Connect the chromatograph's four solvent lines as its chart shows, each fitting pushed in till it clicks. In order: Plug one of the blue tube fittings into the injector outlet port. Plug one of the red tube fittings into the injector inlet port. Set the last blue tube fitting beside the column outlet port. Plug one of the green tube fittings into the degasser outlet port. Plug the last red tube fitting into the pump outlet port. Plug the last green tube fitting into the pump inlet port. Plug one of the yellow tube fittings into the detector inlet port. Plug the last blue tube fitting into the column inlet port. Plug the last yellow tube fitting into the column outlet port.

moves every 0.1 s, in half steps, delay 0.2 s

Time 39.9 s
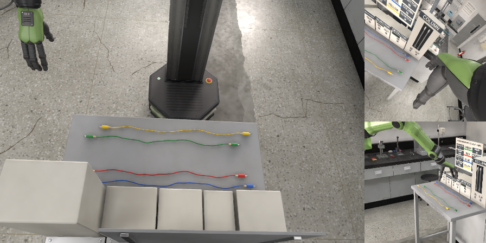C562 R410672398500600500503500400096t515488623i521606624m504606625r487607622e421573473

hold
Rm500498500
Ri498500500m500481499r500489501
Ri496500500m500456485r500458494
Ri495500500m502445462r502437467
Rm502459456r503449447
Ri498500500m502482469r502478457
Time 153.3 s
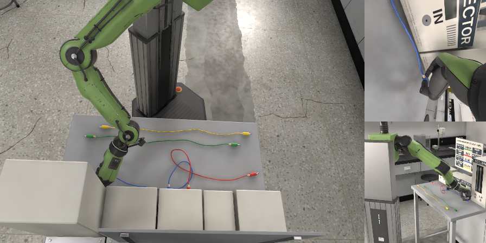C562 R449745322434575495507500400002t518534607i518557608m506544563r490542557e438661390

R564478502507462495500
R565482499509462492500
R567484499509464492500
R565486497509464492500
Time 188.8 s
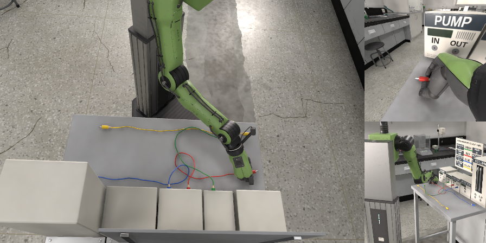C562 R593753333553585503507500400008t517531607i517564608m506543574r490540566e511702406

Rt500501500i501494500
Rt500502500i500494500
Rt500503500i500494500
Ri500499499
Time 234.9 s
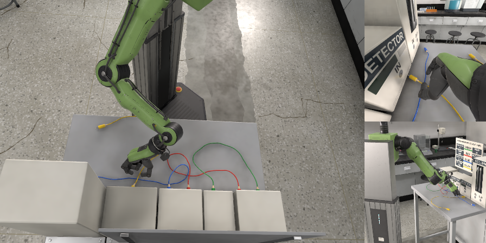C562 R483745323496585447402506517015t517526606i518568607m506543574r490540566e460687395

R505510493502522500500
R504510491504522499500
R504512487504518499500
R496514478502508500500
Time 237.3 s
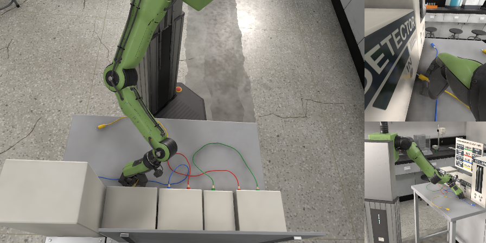C562 R479753313497586448402507517004t517532607i518559609m506543574r490540566e466688391

Rt502517489i504482487m500500497r500500497
Rt504523484i506476481m500500497
Ri505478482m500500497r500500497
Rt504524485i505476482m500500497r500500497
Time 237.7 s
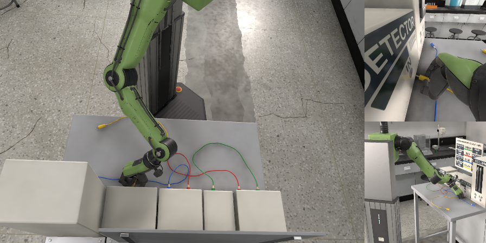C562 R479753313497586448402507517001t517535605i519557608m506543572r490540564e466688391

Rm500500497
Rm500500497r500501497
Ri506476481m500500497r500501497
R500500498
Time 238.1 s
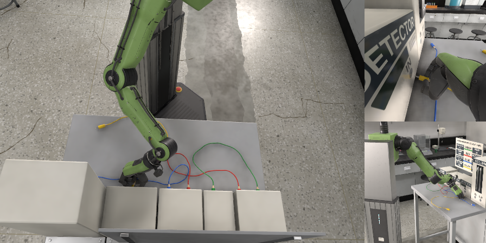C562 R479753313497585448402507517000t516535606i519557609m506543568r490540560e466688391

R502494508t505523483m500500497r500501498
R502486518498498502500
R500480520501494506500
R503476516504488507500i506476480m500501498r500501499
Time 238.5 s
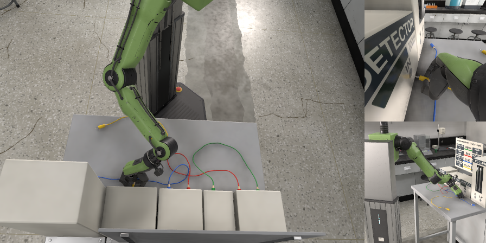C562 R479752314497585448402507517000t516535606i518557609m506543565r490542557e466688391

R509472513506482509500
R510470510506480509500
R510472508505482507500
R509478506505486507500
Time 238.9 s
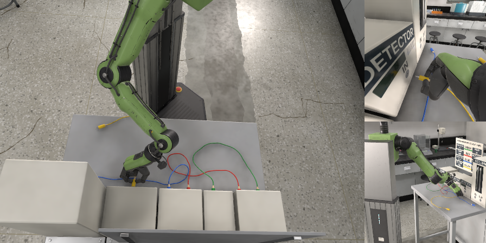C562 R480747318498587450400502507000t516535606i518557609m506544563r490543556e461686393

R505486505503490505500
R505490503
R502496502500498502500
hold
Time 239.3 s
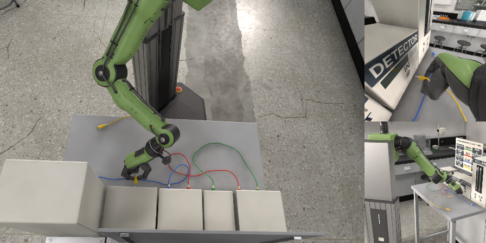C562 R482743319499588452400497498000t516535606i518557609m506544563r490543556e458684393

R500500500500498500500
hold
R500498500
hold
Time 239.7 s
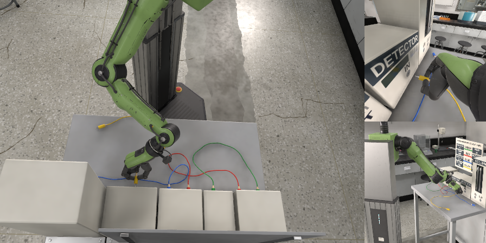C562 R482743319499588453400497497000t516535606i518557609m506544563r490543556e457684393

hold
R501502504495498495500
R504504507490494490500
R502504508485492485500t505523485m500501500
R501502504482492483500
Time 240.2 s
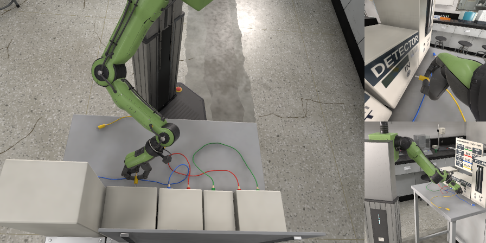C562 R482743319501587451400499496000t516535606i518557609m506544563r490543556e455683394

R500502498484492483500
R499500496487494484500
R497498496490496490500
R498496498495498493500
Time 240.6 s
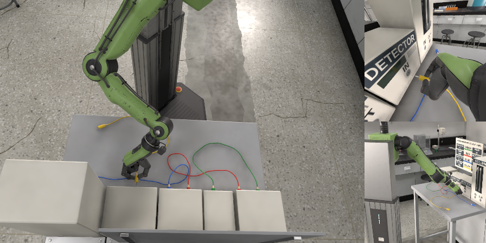C562 R483743319513581442401509490001t517535606i518557609m506545562r490543556e450680395

hold
R498500500498500498500
hold
hold
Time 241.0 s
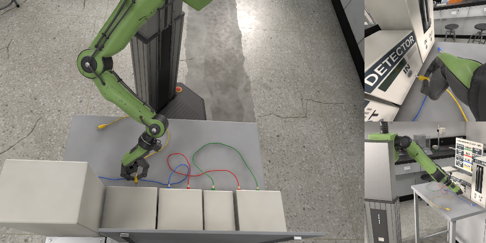C562 R483742319518577439402514488001t517535606i518557609m506545562r490543556e447677395

hold
R501498494
R501496485500500502500
R501494484
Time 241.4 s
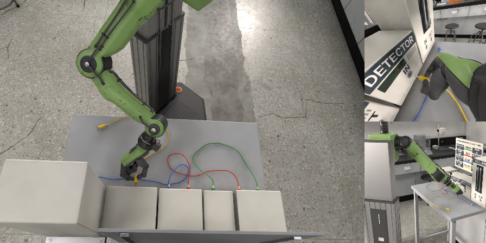C562 R482742319519576438402514488001t517535606i518557609m506545562r490543556e447677395

R501494485498500502500
R499496486
R500498488
R498504490
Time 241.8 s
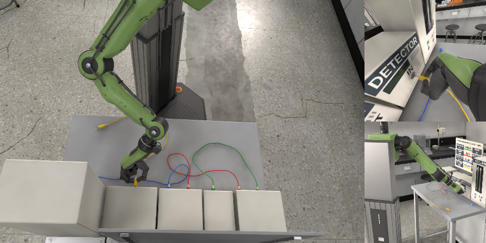C562 R482741316518576438402513488001t517535606i518557609m506545562r490543556e448677394

R496510489
R496508491500504500500
R501502494500506500500
hold
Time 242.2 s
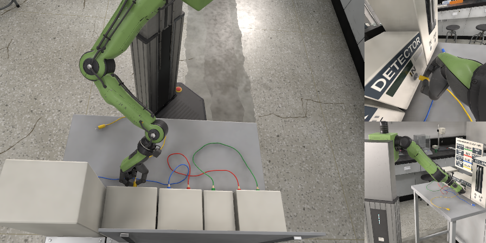C562 R482742313518576438402513488001t517535606i518557609m506545562r490543556e449678393

R501500494
hold
hold
R502500498
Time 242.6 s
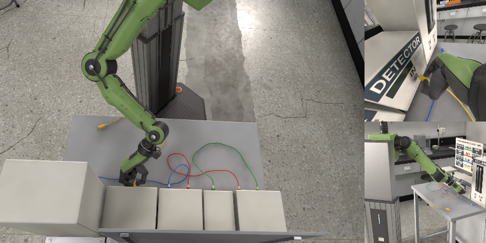C562 R482743313516576438401513490001t516535606i518557609m506545562r490543556e450679393

R502500502
R502500508
R502500518
R501500524500500498500
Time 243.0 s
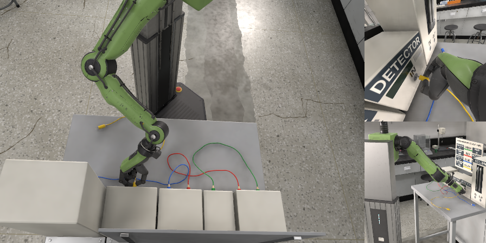C562 R482742313516576437401513490001t517535606i518557609m506545562r490543556e450678393

R500500522
R501500516t506523485i506477479
R500502510
hold
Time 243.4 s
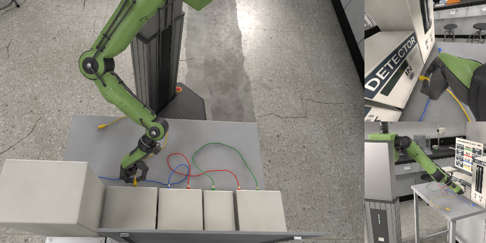C562 R482742317517576437401514490001t517535606i518557609m506545562r490543556e448678395

R500500502500500500500
hold
hold
hold
R503498493505496507500
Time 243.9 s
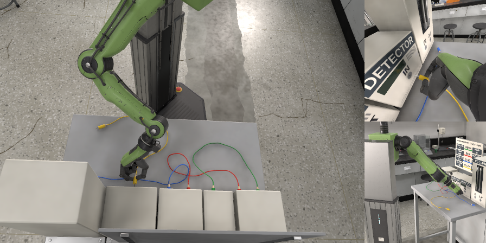C562 R482742318517576438401514490001t518535606i518557608m506545562r490543556e447677395

R504494487509494515500
R505492485509492515500
R504494487509494513500
R502494489508496511500
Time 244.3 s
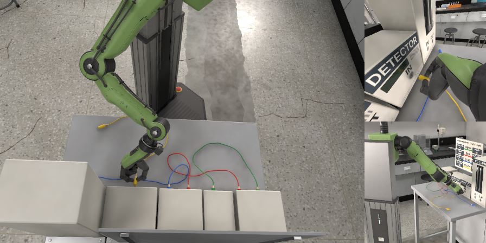C562 R482742316514580442401507487001t518535606i518557608m506545562r490543556e450679394

R502496491505496507500
R498502490
R496508489
R498508490500502500500
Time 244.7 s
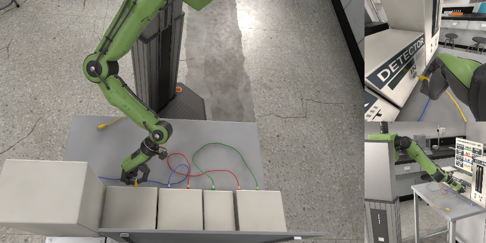C562 R483741315511583446401503484001t518535606i518557608m506545562r490543556e452679393

R500502492500506500500
hold
hold
hold
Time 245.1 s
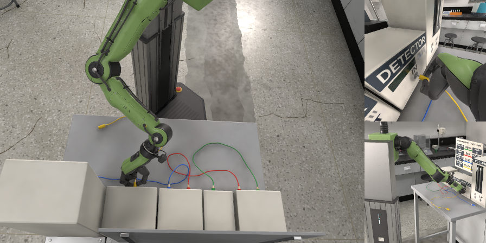C562 R482743313510583446401503487001t518535606i519556608m506545562r490543556e453680392

R502500498
R500498502
R502500510
R502500518
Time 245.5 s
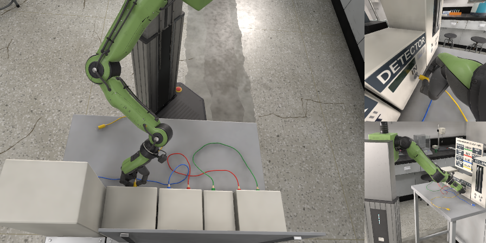C562 R482742313510583446401503487001t518535606i519556608m506545562r490543556e453680392

R500500522
R500500522500500500500
R501500516
R502500510
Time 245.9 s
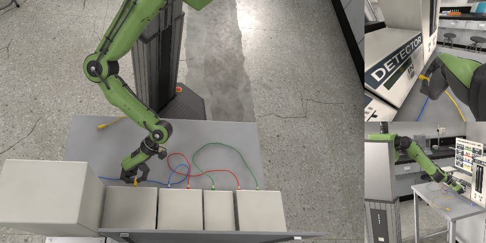C562 R482742317510583446401503487001t518535606i519556608m506545562r490543556e451680394

R501500504
hold
hold
R501502504505500503500
R504502507507500507500
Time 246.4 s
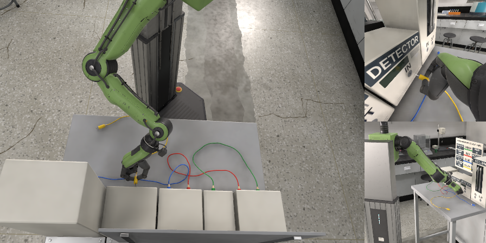C562 R482742318510583446401503487001t518535606i519556608m506545562r490543556e451680394

R504502507512500510500
R503500504513500512500
R500500500513500512500
R501498496510500510500
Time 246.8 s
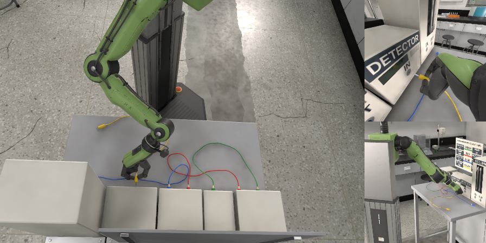C562 R482743320506586450401500487001t518535606i519556608m506545562r490543556e452681394

R499498496507500507500
R499498496505500503500
R500500498502500502500
hold
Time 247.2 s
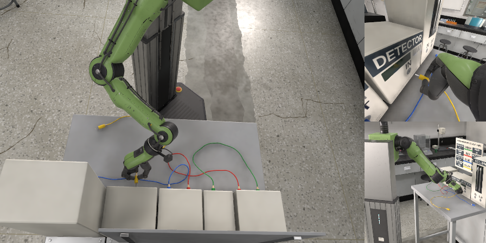C562 R482743319500590457401494486001t518535606i519556608m506545562r490543556e456683393

R500498500
hold
hold
hold
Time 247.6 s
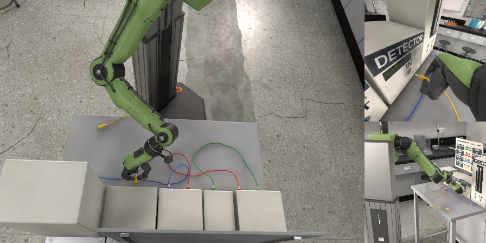C562 R482743319500591458401493486001t518535606i519556608m506545562r490543556e456683393

R501498494500502500500
R501498485500504502500
R503498483500504502500
R503498485500504500500
R502498487
